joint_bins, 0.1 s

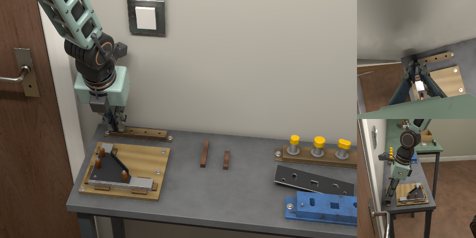R joints -20 47 6 106 11 8 -27, 538 271 42, 27 23 -93, 65 -76 0, 9. Torso joints 348. Camera 38 -542 829, 49 59 -64, 76 -65 -2

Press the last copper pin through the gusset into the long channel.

128 127 128 128 128 129 128 0 128
